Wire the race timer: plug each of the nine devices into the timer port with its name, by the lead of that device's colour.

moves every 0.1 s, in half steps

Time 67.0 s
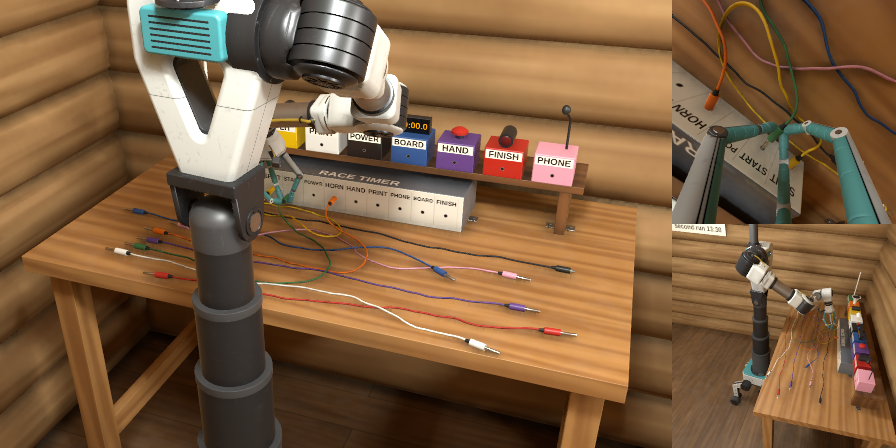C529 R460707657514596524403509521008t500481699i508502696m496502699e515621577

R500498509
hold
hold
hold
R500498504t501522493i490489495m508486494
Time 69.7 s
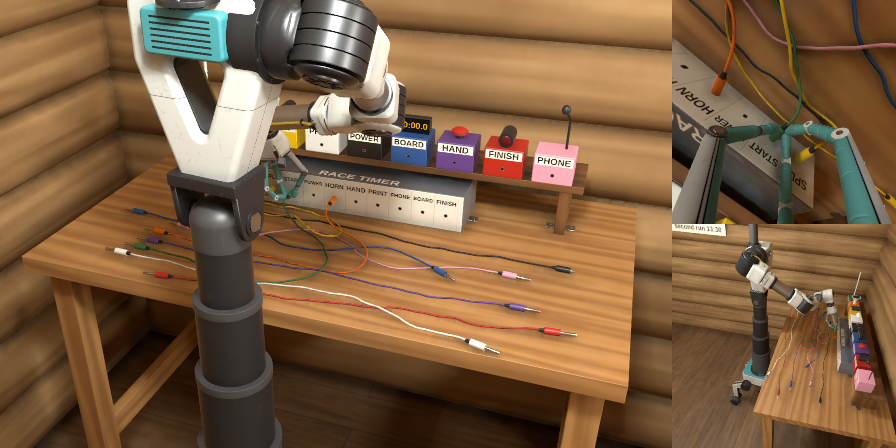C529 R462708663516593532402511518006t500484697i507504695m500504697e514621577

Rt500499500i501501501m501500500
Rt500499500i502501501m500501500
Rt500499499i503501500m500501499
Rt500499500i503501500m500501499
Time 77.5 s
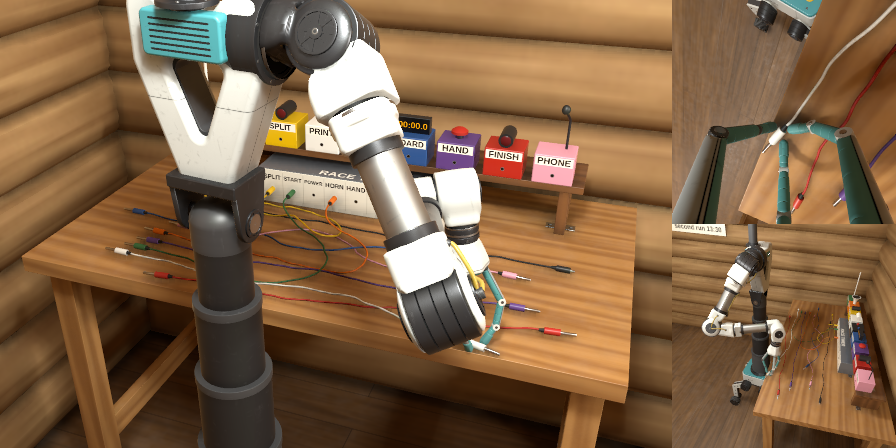C529 R557716523514598484548507587020t500482699i511506696m485509700e528644446

hold
Rt500505500i502501503m504497500
R502512496t500501500i502500503m504497500
Rt500499500i506503503m505497500
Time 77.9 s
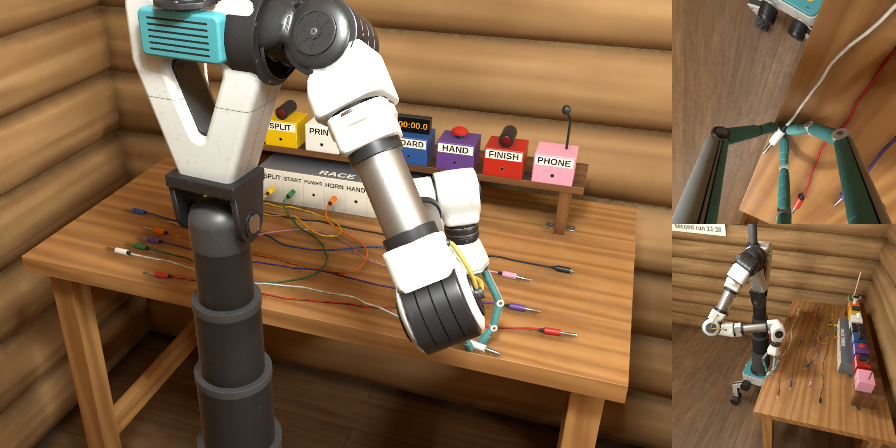C529 R557716523514598484548508587014t500483700i509505697m488507700e528644446

Rt500501499i504502502m502499499
Rt500514496i490495497m516491493
Rt500526490i475487489m530483485
Rt500534486i467480482m537478479
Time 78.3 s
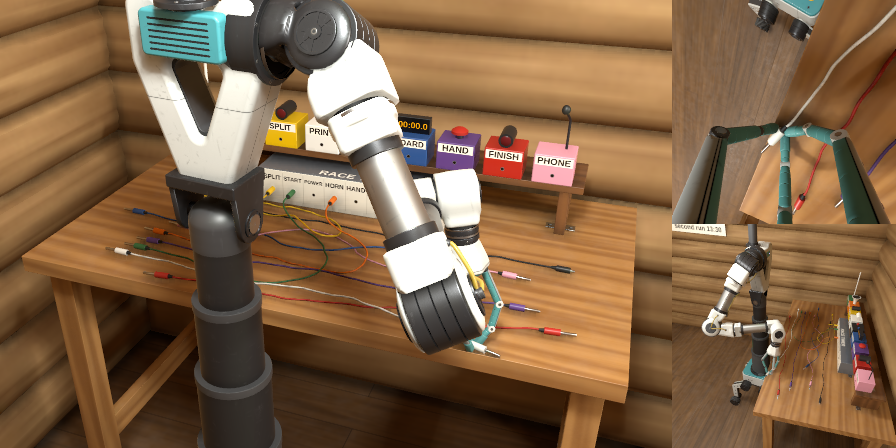C529 R557716522514598483548508587006t500485698i504504696m495505697e528644446

Ri470480482m531478481
Rt500531487i472479483
hold
Rm530477482
hold
Ri473478483m529477483
R500506500t500529488i475479484m527478484
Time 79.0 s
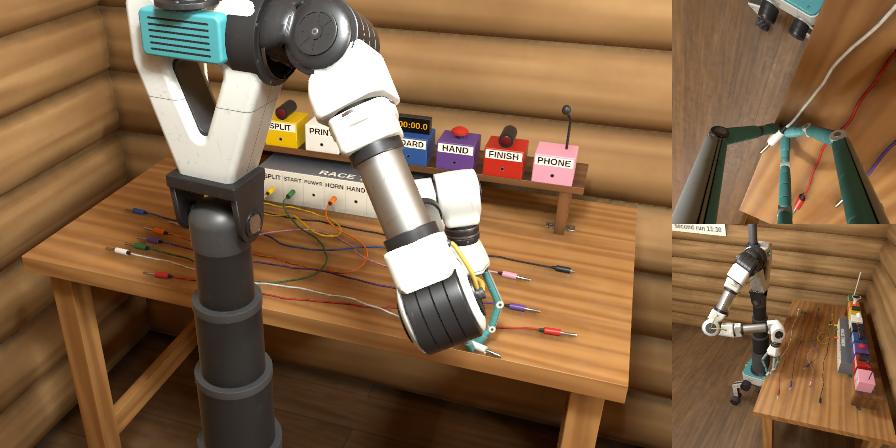C529 R557716523514598483548508587005t500485698i504504696m495505697e528644446

R503494508500498500500t500527490i478480487m523479487
R505480516500496500500t500525491i480481488m520481488
R509456530500490500500t500524491i482482489m518482489
R512434542500482500500t500517495i491487495m509487495
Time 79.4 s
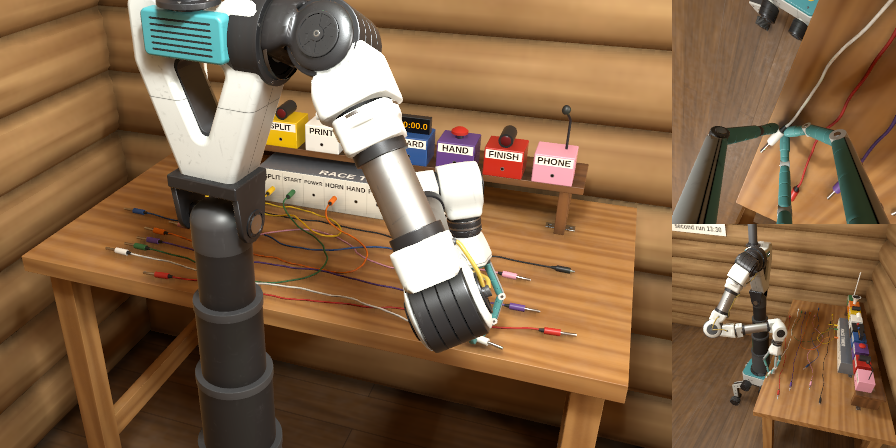C529 R558712526514598484545508589006t500484698i504503696m495504697e530644448

R518422559501470498500t500516496i492488496m507488496
R527420577501462498500t500516495i493489495e577488556
R533430596500456500500t500518494i493489495m507489496e609466571
R538444608500454500500e633442581
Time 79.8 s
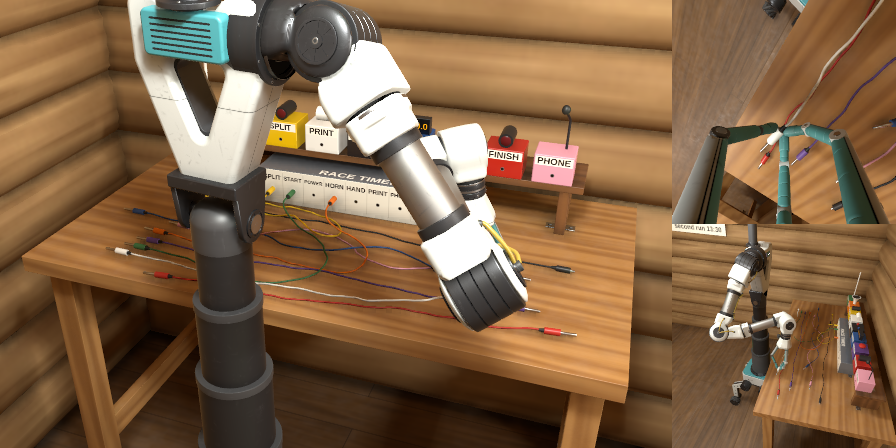C529 R564699540518598488523508597007t500483699i505503696m494504698e543642457

R543464615500454500500i494489496m506489497e633430586
R544478618500454500500t500521492i492487494m508488495e597450590
R544486618500456500500t500523492i489485493m511486494e560476592
R540490621502454501500t500523491i487484491m513484492
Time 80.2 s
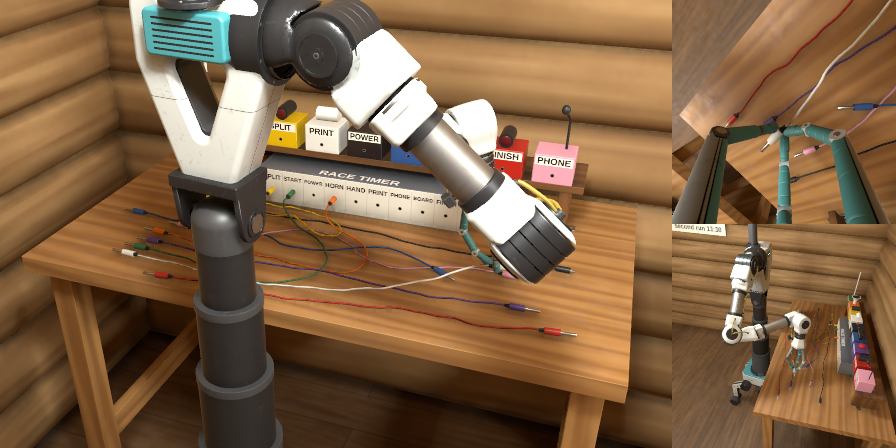C529 R572696561521597492496509600006t500484699i505503696m494504698e562634474

R532492623503454499500t500515495i495488496m504489497
R518492625503454499500t500517494i494488495m505489496
R485492619503454499500t500516495i495488496m504490497
R451494610503454499500t500519494i495489496
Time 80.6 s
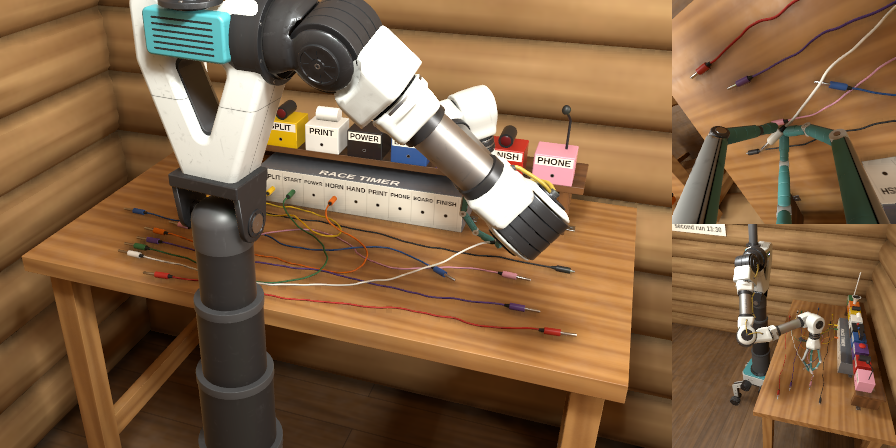C529 R575695584522598499468508594007t500483699i505503696m494504698e564635492

R416496591501454498500m503489497
R396498574501454498500
R382498562501454498500
R380500557503454499500
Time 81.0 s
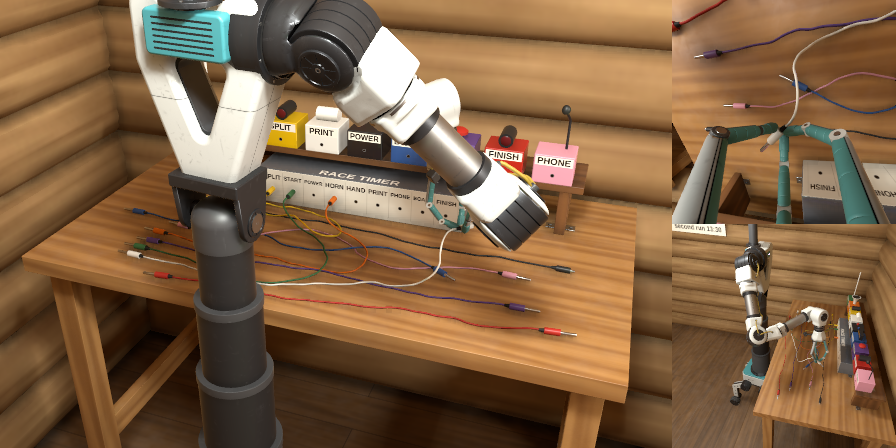C529 R557695598522597506443508582007t500483699i505503696m494504698e561639505

R378500556502454501500
R379500554502454501500
R378498556500454500500
R380500557500454500500
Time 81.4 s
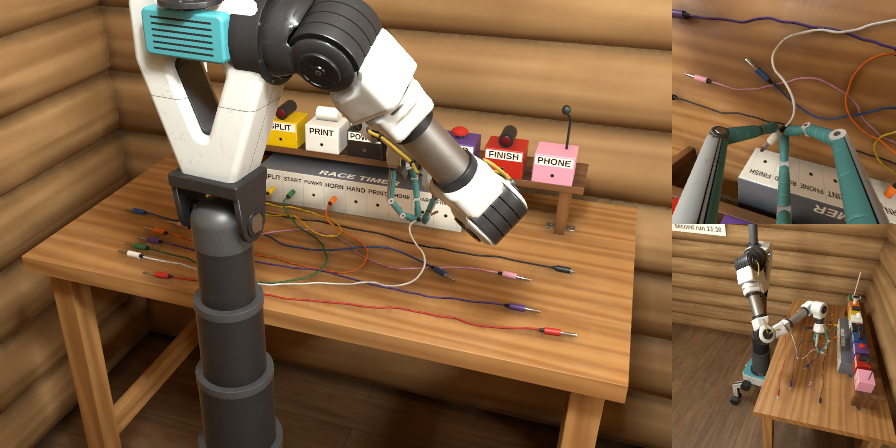C529 R536695608520597512422508562007t500483699i505503696m494504698e555642515

R380500557500454500500
R383504558502454501500
R391514565502454501500
R406528571502456501500
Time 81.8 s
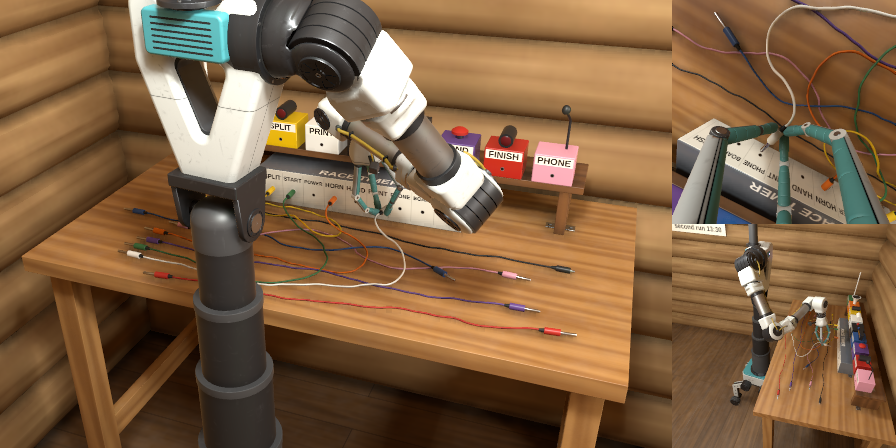C529 R516697620516597518408508538007t500483699i505503696m494504698e548644527

R439542572501462498500
R470552566501468498500
R494548551502478501500t500520493i493487495m506488496
R504538536t500523492i491485494m508486495
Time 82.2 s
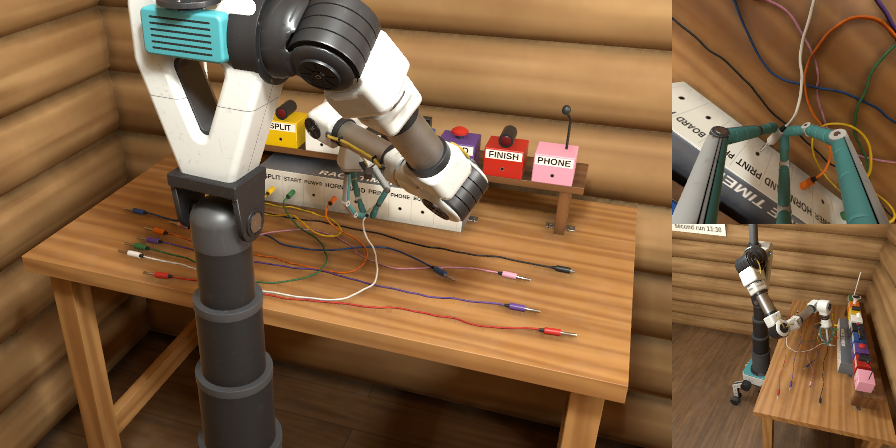C529 R510706631513597520403508521007t500484699i505503696m494504698e544643536

R503522520t500524491i488483492m511484493
R500510509502498501500t500516494i496489496m503489497
hold
hold
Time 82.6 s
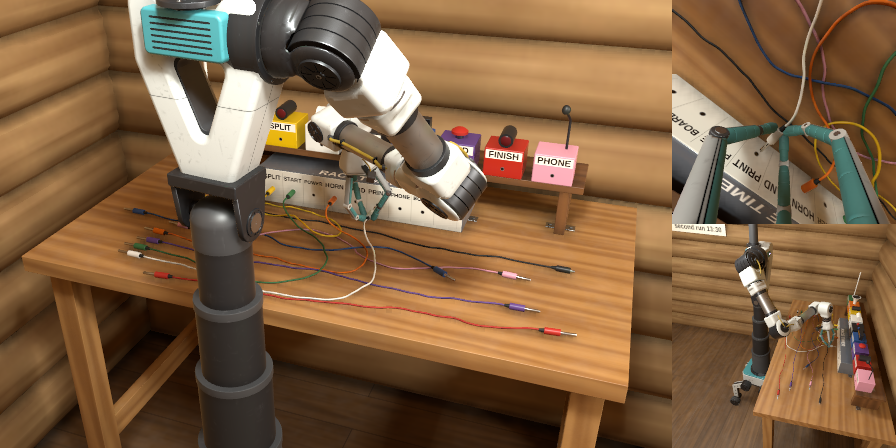C529 R511708633512597521402508519007t500483699i505502696m494504698e543643537

Rt500520493m503490497
hold
hold
Rt500519494
R497498496499500497500
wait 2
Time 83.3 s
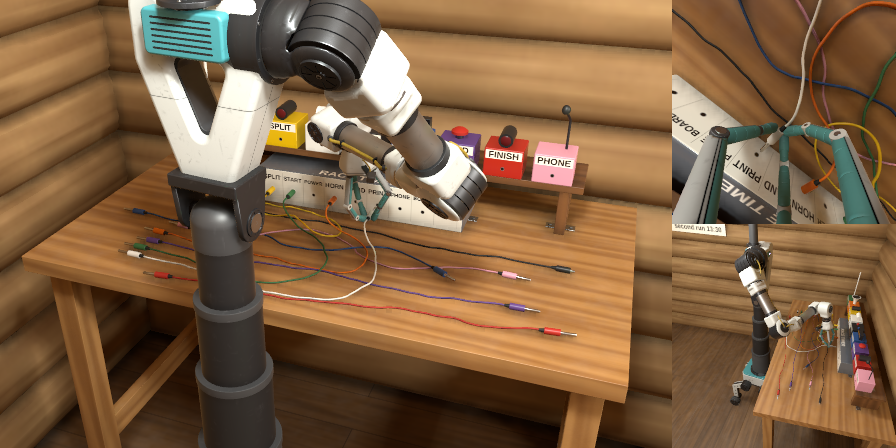C529 R511708633512597521402508519007t500483699i505503696m494504698e543643537

R498496499500500500500
hold
hold
R499498502
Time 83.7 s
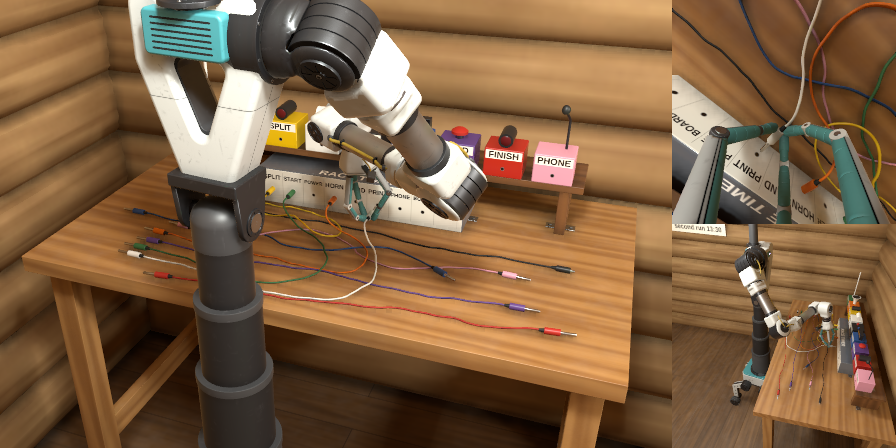C529 R511708633512597521402508519007t500483699i505503696m494504698e543643537

R500498504
R502496510
R503496511
R504496514
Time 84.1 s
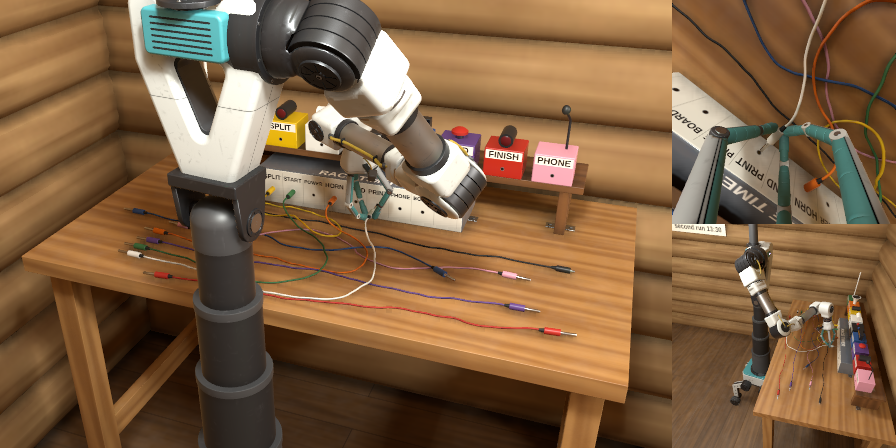C529 R512708635512597521402508519007t500483699i505503696m494504698e543642538

R502498513
R502496513
R502498513
hold
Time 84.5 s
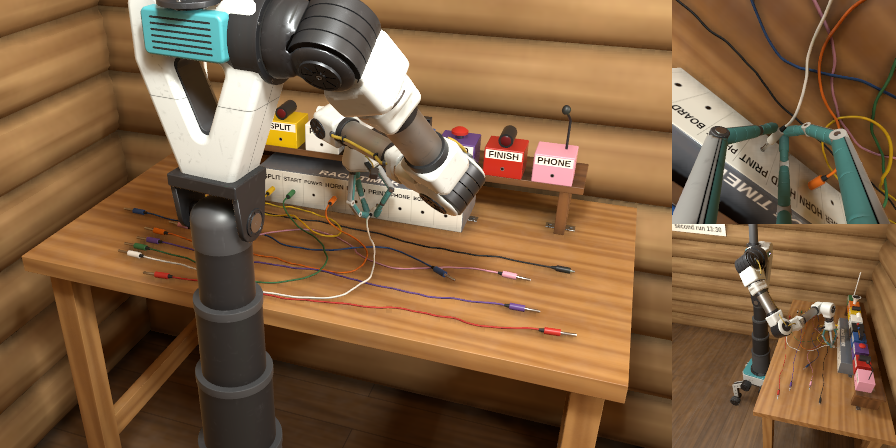C529 R513708637512597521402508519007t500483699i505503696m494504698e543642540

hold
R497498501
hold
hold
R500496504
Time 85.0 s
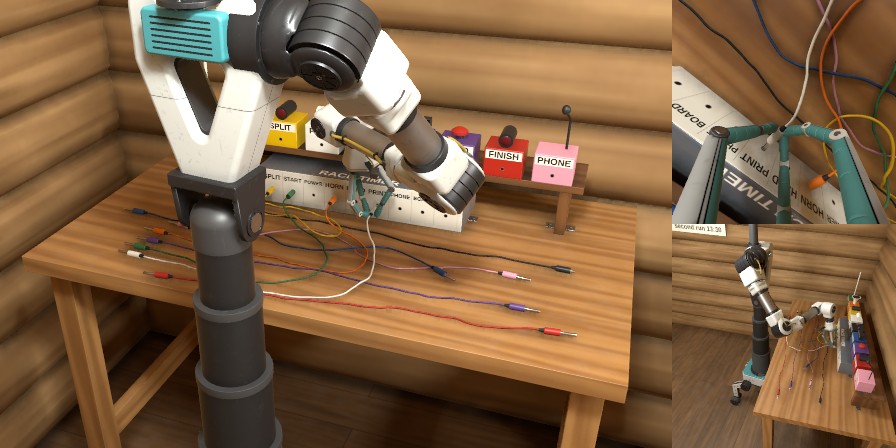C529 R513708637512597521402508519007t500483699i505503696m494504698e543641540

R502496510t500528489i486483491m513483492
R501496514t500534485i479479486m521479487
R502496517t500535485i478478486
R503494520t500538482i474476482m524476484
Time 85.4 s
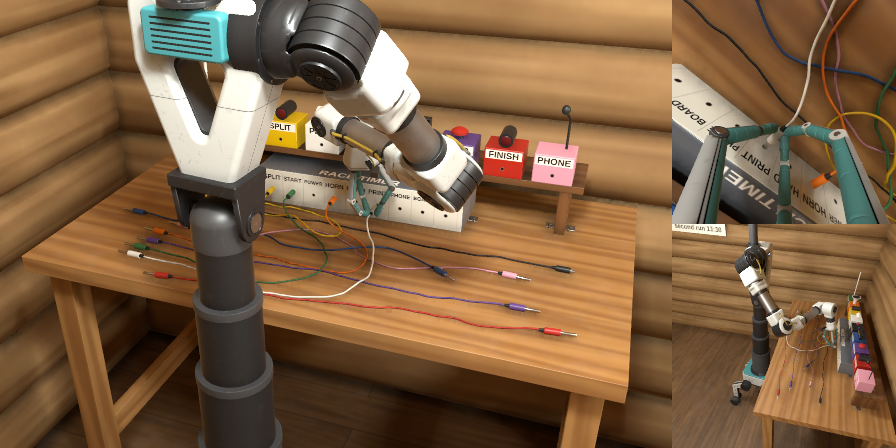C529 R513708639512597520402508520005t500484698i504503696m495504698e542641541

R504494522503500499500t500542479i469473478m528473480
R505494521505500498500t500545476i466471474m533471476
R504494522508500497500t500542480m532471477
R505492525509500496500m531471478
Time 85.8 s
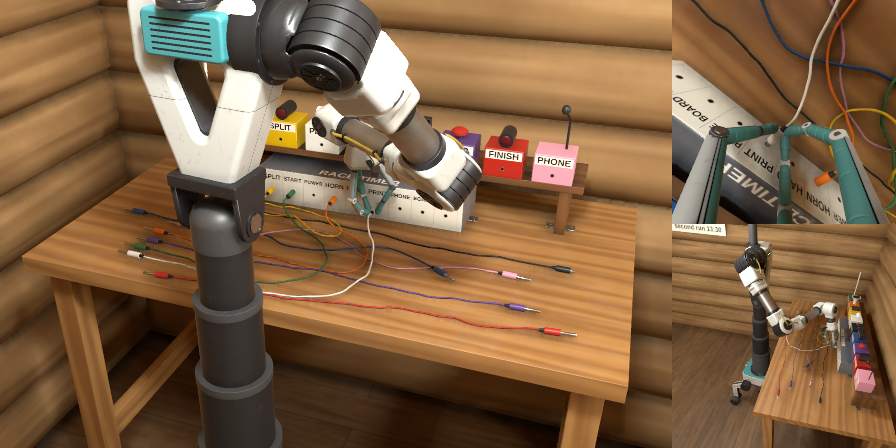C529 R514708641513597522402509520005t500485698i505503695m497504697e542641542

R507492531509500496500i465470474
R507492533509498496500t500540481i460477474m541474470
R507492531508498497500
R502492522
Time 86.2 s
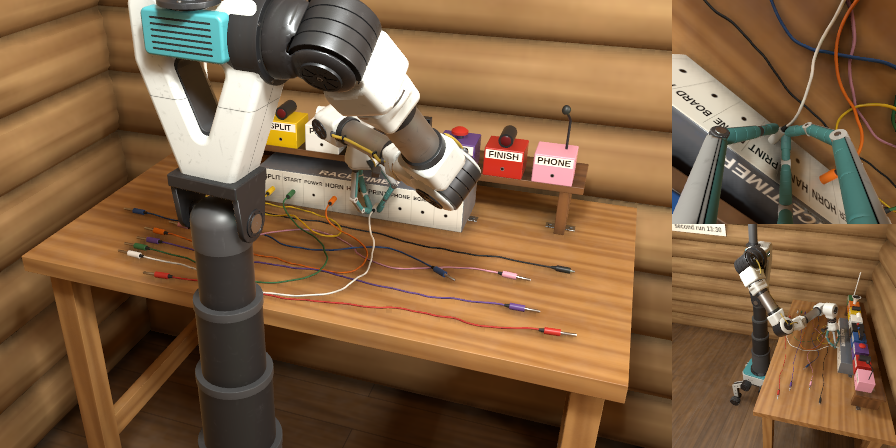C529 R515708643515596524403510520005t500485698i505504696m498505697e541641543

hold
hold
R498492512505496498500
R496494503508494497500
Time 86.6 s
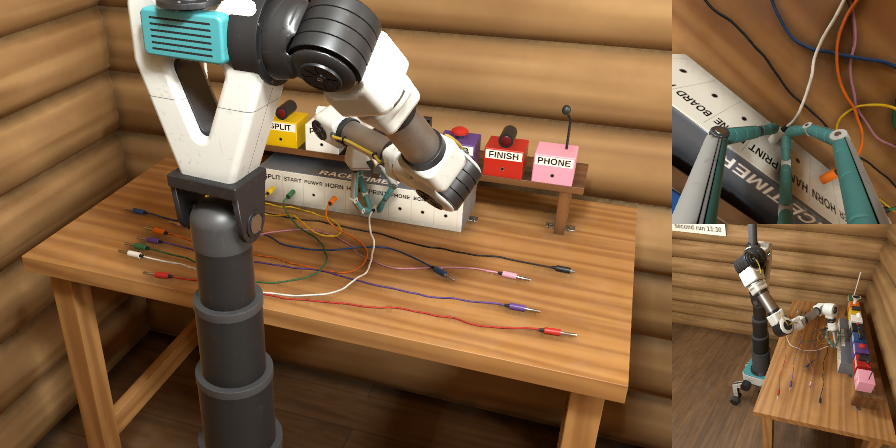C529 R515708643515596525403510520005t500485698i505504695m498505697e541641543

R497498494516490495500
R494498486522486493500t500531487i469481482m531479480
R494498486519488494500t500511497i489493496m512492495
Rt500499500i501500501m501500500
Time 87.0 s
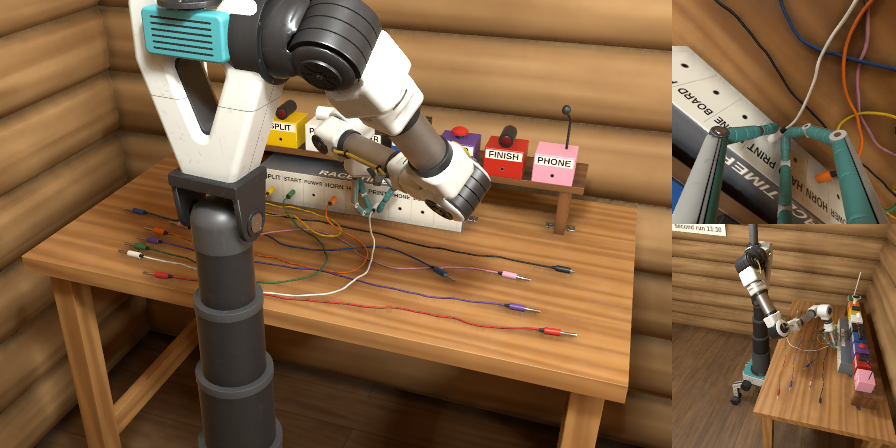C529 R515708642516592536402511515006t500484698i504504696m496505698e544642536

Rt500499500i503500501m500501500
Rt500499499i503501500m500501499
Rt500499499i503501500m500501499
Rt500495500i508504501m494503500
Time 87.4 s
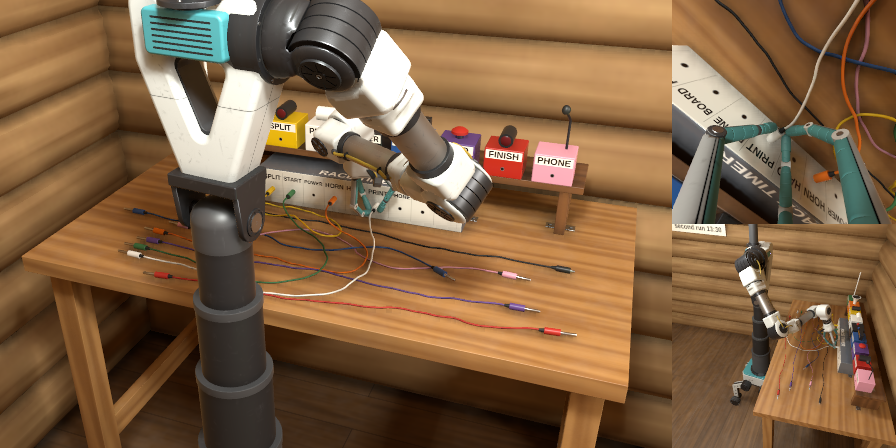C529 R515708642516592537402511514012t500481698i507506696m494507698e545643535

Rt500493501i511505502m488505501
Ri510504502m488504501
Rt500499501m492502501
R496496498t500498501i506503502m493502501
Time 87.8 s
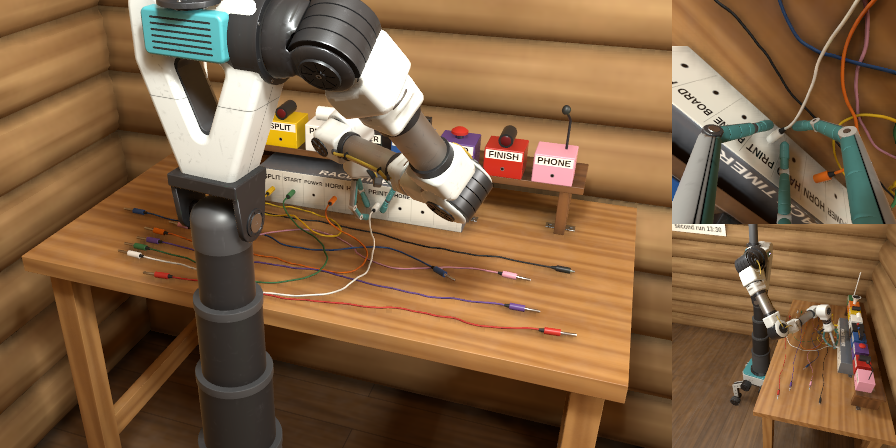C529 R515708642516592537402511514033t500475699i519510698m481511699e545643534

R494488490t500499501i504503501
R490476481
R482462470i501501500
R473450461i501500500
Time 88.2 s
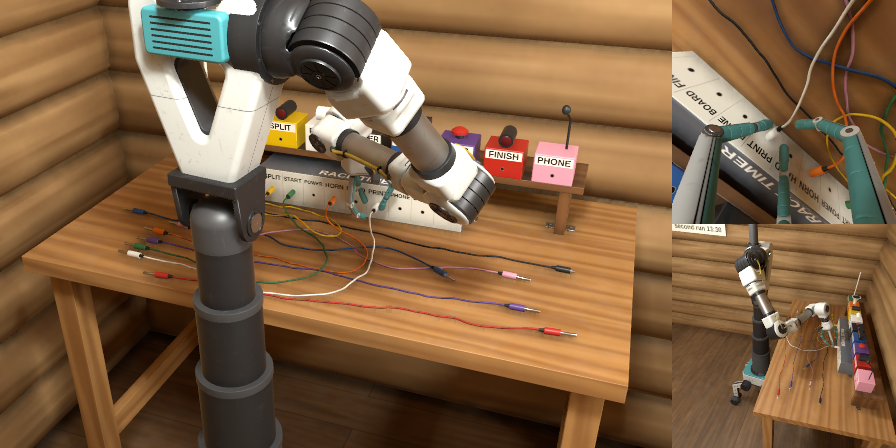C529 R513703638516592537402511514039t500474700i522513699m478513700e546643533

R459440454
R447434450
R435430448
R429432451
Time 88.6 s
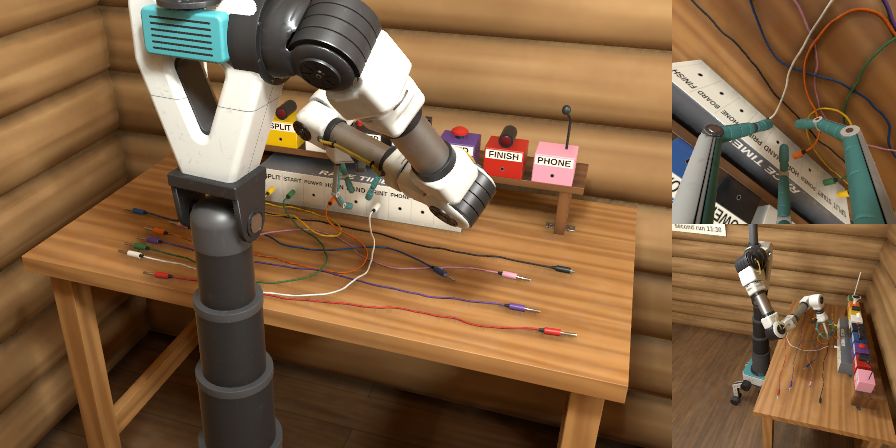C529 R504692630516592537402511514039t500474700i523513699m477513700e546643532

R430438457
R436448462
R448458470
R458468476
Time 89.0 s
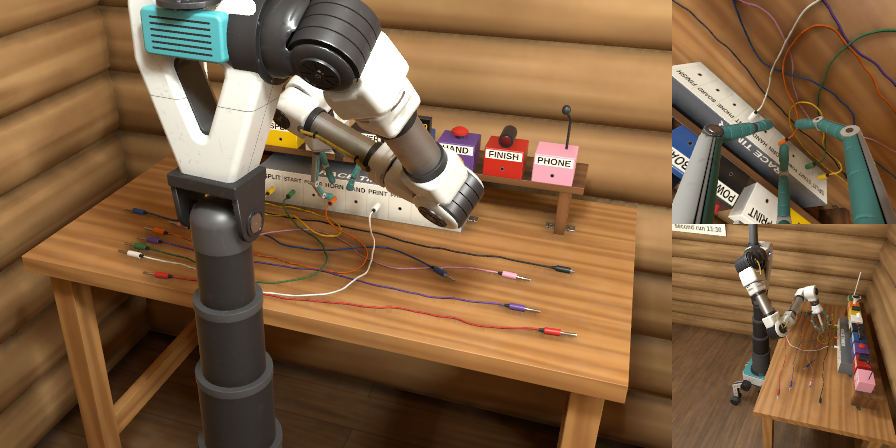C529 R493683623516592537402511514039t500474700i523513699m477513700e542645534

R473478486
hold
hold
hold
